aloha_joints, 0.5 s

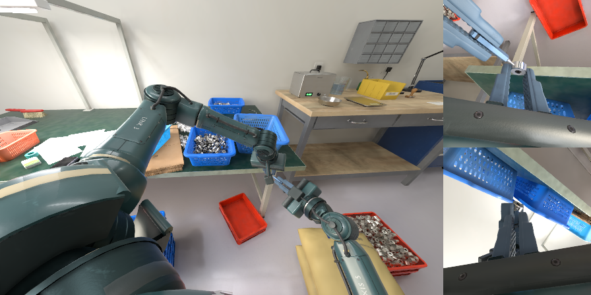R joints 28 1 -39 86 -124 36 100, 528 148 89, 45 87 -20, -71 21 -67, 7. L joints 105 42 -119 103 67 -55 89, 558 200 87, 49 -1 -87, -27 95 -16, 18. Torso joints 297. Camera 97 58 494, 63 55 -55, 65 -76 0
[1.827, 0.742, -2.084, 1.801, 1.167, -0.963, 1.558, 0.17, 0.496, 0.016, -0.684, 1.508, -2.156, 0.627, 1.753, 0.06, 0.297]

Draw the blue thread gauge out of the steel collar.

[1.828, 0.741, -2.084, 1.801, 1.166, -0.964, 1.560, 0.00, 0.707, 0.204, -1.016, 1.512, -2.148, 0.386, 0.960, 0.00, 0.297]
